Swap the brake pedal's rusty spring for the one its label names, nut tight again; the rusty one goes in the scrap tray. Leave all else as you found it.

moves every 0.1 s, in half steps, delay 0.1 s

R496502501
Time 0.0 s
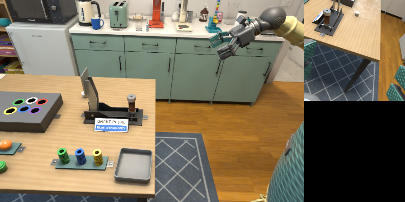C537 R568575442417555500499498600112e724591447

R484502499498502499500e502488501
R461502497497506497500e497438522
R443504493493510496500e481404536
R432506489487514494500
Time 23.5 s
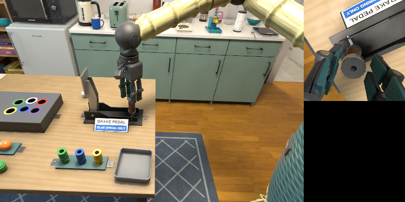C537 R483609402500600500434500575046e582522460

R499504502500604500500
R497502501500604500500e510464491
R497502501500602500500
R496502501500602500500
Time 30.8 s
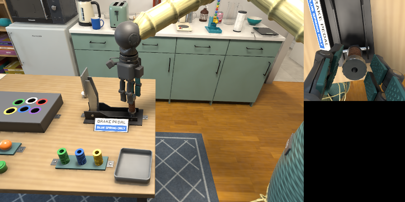C537 R482608402500600500552500585046e581513456

R497502501500604500500e508458484
R497504501500606500500
R497504501500608500500
R497502501500610500500
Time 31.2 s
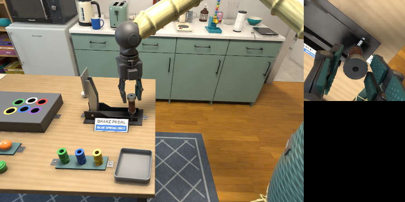C537 R482608402500600500597500524046e580507452

R497502501500610500500
R498504499500608500500
R497504501501602498460e502448469
R497502501501570498460
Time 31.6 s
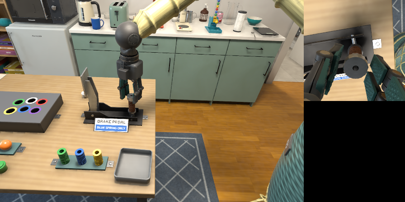C537 R482608402499600500584500446046e578498446

R497502501500526500460
R497502501500466500466
R497502501500416500500
R497502501500394500500
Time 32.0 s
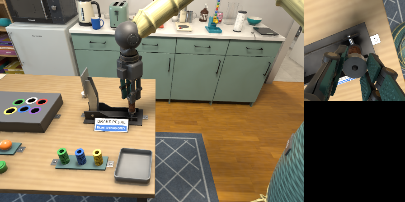C537 R483608402500600500578500437032e577496445

R496502501500390500500
R496502501498390499500
R495502502498390499500
R495502502498392499500
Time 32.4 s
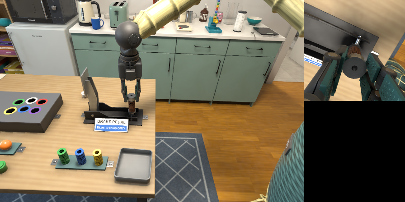C537 R483608402500600500598500522031e579504451

R495502502498394499500
R495502502500394500500e517528523
R495502502500394500500
R495502502498394499500
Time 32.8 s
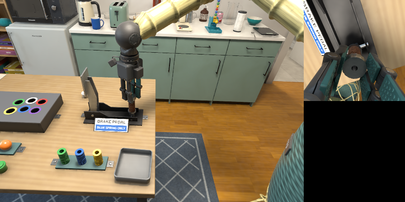C537 R483608402500600500554500584031e581512456

R493502502500394500500
R493502502500394500500
R493502502500394500500
R495502502499394502500
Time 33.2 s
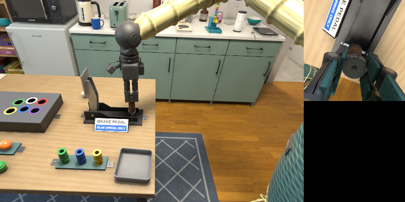C537 R483608402501600500479500598031e581518458

R495502502497396501500
R495502502500396500500
R494502500500394500500e511518512
R494502500498394499500
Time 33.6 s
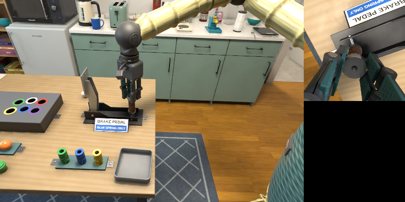C537 R483608402500600501416500555031e582523460

R496502501498394499500
R496502501498394499500
R496500501498396499500
R496500501500396500500
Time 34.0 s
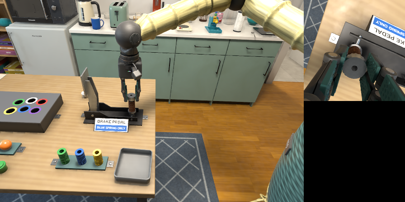C537 R483608402500600500402500480031e582528462

R496498501500396500500e510510508
R496498501500396500500
R497500501500396500500
R497500501500404500500
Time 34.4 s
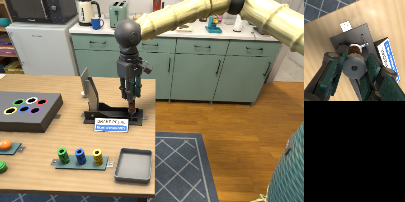C537 R483607402500600500445500417031e582532464

R497500501500440500500
R496502501500478500500
R496504501500496500500
hold
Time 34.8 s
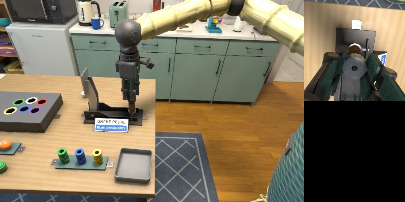C537 R483607402500600500478500402031e583534464

R497502501
R497500501
R497494501
R497492501
R496492501
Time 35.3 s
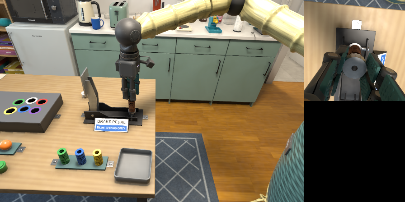C537 R483606402500600500478500402031e583533464

hold
hold
hold
R499488502500502500500
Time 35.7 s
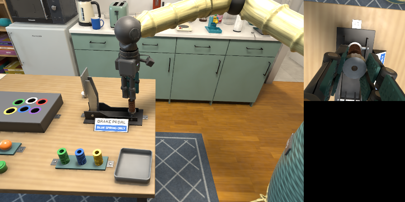C537 R483605402500600500478500402031e583533464

R498474506500508500500
R495474520500526500500
R495484539500548500500e525480507
R494496555500568500500e530486510
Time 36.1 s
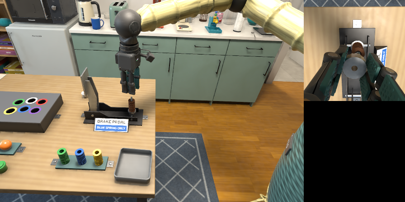C537 R483600404500600500469500405031e584530464

R495504564500582500500
R498506567500586500500
R497510569500588500500
R500522568500588500500
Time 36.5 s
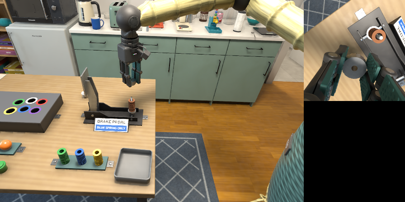C537 R482599418500600500418500443031e589529466

R501538564500586500500
R502566549500576500500
R499588534500562500500e513524511
R498598518502544501500e505534510
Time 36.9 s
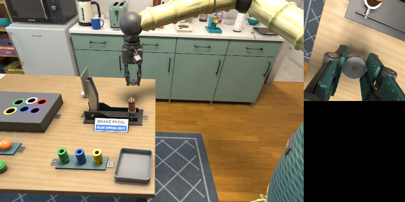C537 R483610431500600500400500500031e592530468

R498594506502528501500
R498580499500518500500
R498562499500512500500
R497542501
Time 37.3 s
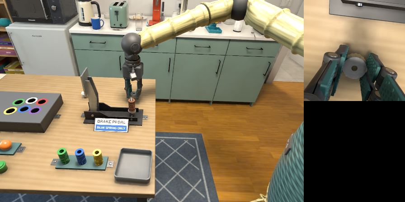C537 R483628432500600500402500520031e590539469

R498528499
R498514499
hold
hold
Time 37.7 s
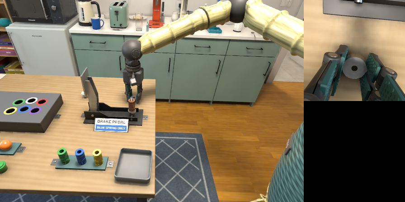C537 R483632432500600500402500522031e589541469

R497504501500500500520
hold
hold
hold
hold
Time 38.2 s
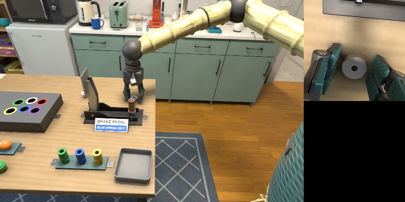C537 R483633432500600500402500522052e590542469

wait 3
R497484501500504500505
R496458501501510503500
R496422499504516508500
R498400495506526513500
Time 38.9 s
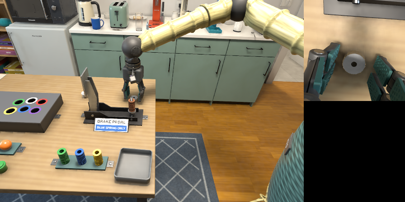C537 R482628432499600501403499525056e591539469

R497394484507544523500e554430504
R498404470505560534500e559438506
R498436461502566539500
R499466460499564540500
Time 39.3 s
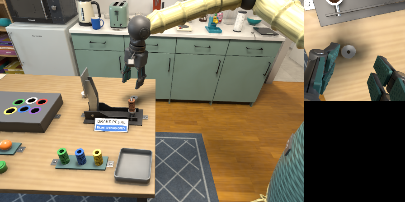C537 R483606428483598508417481553056e599527469

R500490456495560539500e530484504
R500502456493558540500e525516513
R502508458488556542500
R502510456484556547500
